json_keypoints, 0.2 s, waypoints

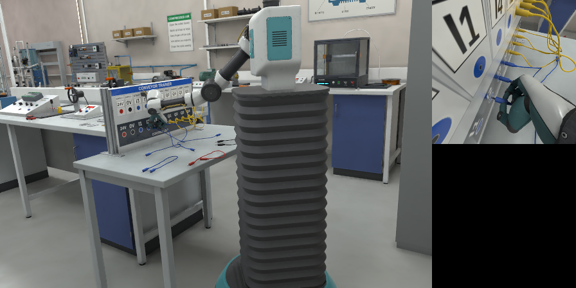R 548 -501 866, 49 -16 -86, -63 -74 -23, 1, tips 18 35 106, 19 56 107, 6 45 63, -10 43 56, -22 42 50. Base. Camera 321 1454 1256, -6 -97 -25, -100 7 -6
{"arm": {"points": [489.2, -481.7, 968.8, 554.3, -492.8, 868.0, 541.0, -508.3, 863.4], "thumb": [18.0, 34.7, 105.6], "index": [18.6, 56.5, 107.3], "middle": [6.5, 44.7, 62.8], "ring": [-10.0, 43.3, 55.6], "little": [-22.1, 42.4, 50.4]}, "base": [0.0, 0.0, 0.000]}

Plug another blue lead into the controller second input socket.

{"arm": {"points": [492.1, -485.4, 968.2, 557.9, -497.2, 868.0, 544.9, -512.5, 863.4], "thumb": [19.8, 45.0, 100.8], "index": [20.6, 47.0, 102.0], "middle": [6.5, 44.7, 62.7], "ring": [-10.1, 43.5, 55.6], "little": [-21.7, 42.4, 50.3]}, "base": [0.0, 0.2, 0.000]}
